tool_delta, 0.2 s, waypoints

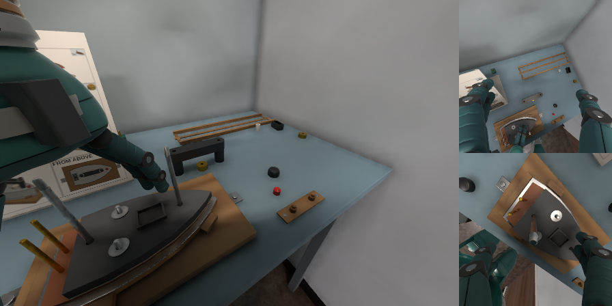R -121 143 86, 5 100 0, 26 -1 97, 126, tips 0 -73 146, 12 72 147, -12 71 147. L -122 -178 326, 9 86 49, 98 -16 10, 126, tips 0 75 145, 12 -74 147, -12 -74 147. Base. Head -8 32. Camera 225, 0 53 85, 100 0 0

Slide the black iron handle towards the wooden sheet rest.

R499501476500500500480t500511500i500489500m500490500 L500500500 B500500500 E500500
